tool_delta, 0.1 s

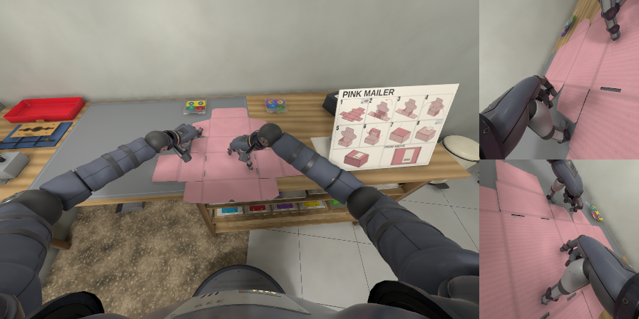R -2 565 444, -2 100 2, -76 -2 65, 69, tips 16 -13 123, 16 98 126, 6 44 75, -10 40 66, -21 39 60. L -201 569 539, -4 93 37, -58 28 -76, 34, tips 15 -13 110, 15 -81 111, 6 -43 75, -10 -40 66, -21 -39 60. Base. Head -2 52. Camera 580, 0 79 62, 100 0 0

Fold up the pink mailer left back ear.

R500497512502500500485t500506502i501492502m500500500r500499500l500500500 L498499503500500500499t500500500i500500500m500500500r500500500l500500500 B500500500
